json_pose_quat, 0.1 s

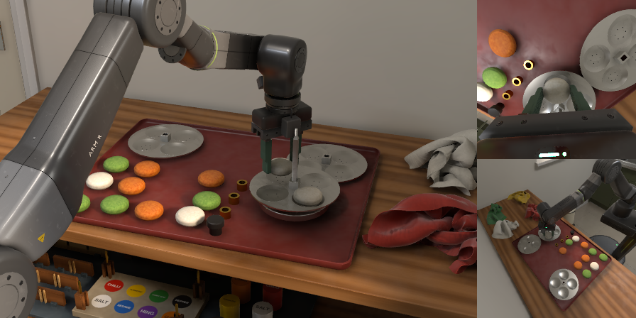R 335 631 74, 0 -1 -100, 77 64 -1, 53. Base. Camera 502 -521 702, -19 86 -47, 98 21 -1
{"arm": {"position": [0.335, 0.631, 0.074], "rotation": [0.001, -0.426, -0.905, 0.003], "gripper": 0.053}, "base": [0.000, 0.000, 0.000]}

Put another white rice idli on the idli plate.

{"arm": {"position": [0.338, 0.630, 0.063], "rotation": [-0.001, -0.426, -0.905, 0.002], "gripper": 0.051}}
